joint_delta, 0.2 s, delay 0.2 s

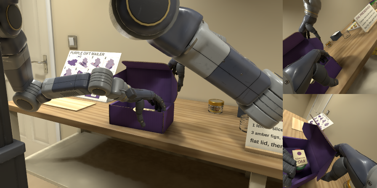R joints 51 59 -70 93 80 -55 -23, 551 -109 177, 19 29 -94, 60 72 35, 77, tips 15 -1 124, 21 92 125, 4 91 125, -13 92 122, -27 93 108. L joints 26 33 -99 110 -19 -67 63, 410 -88 70, 37 -19 -91, -82 40 -41, 79, tips 15 -2 125, 22 -101 124, 4 -92 125, -12 -92 122, -28 -93 107. Torso joints 634. Base. Camera -258 -387 329, 86 45 -23, 46 -89 2

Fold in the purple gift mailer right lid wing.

R439556490537376476707492t501506500i500496500m500498500r500493500l500494502 L477505522473554483479485t500500500i498541499m500500500r500500500l500500500 T499 B500500500
